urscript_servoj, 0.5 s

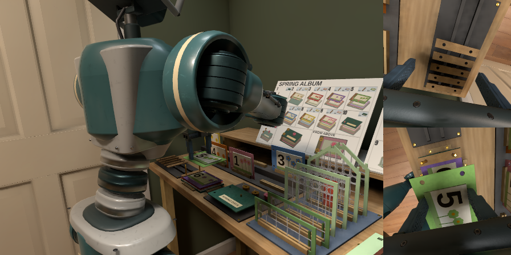R joints 72 -7 -85 87 -110 96 16, 352 128 114, 2 -1 -100, 97 -23 3, 71. L joints 82 67 -98 101 -95 78 -68, 430 358 89, -4 0 -100, -98 21 4, 110. Torso joints 404. Base. Camera -300 -516 409, 68 71 -20, 71 -70 -7
servoj([1.2514, -0.1262, -1.4904, 1.5158, -1.9201, 1.6754, 0.2718]) # right
rq_move(91) # right
servoj([1.4338, 1.1705, -1.7050, 1.7597, -1.6543, 1.3563, -1.1786]) # left
rq_move(0) # left
set_torso([0.404])
set_base([0.000, 0.000, 0.0000])

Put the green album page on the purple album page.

servoj([1.2161, -0.1611, -1.5216, 1.4329, -1.9361, 1.6298, 0.2459]) # right
rq_move(114) # right
servoj([1.3736, 1.2427, -1.7259, 1.7747, -1.7082, 1.2503, -1.2562]) # left
set_base([0.000, 0.000, 0.0001])
